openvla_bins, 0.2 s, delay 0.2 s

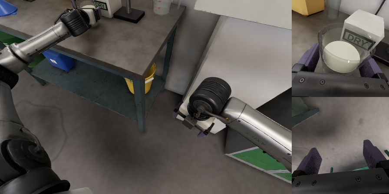R 153 91 457, 0 53 85, 74 57 -35, 94. L -272 -408 613, 1 -72 69, 100 1 0, 86. Base. Camera 1004, 0 -53 -85

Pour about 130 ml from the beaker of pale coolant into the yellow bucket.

128 128 128 128 128 128 255 128 128 128 128 128 128 176 128 128 128
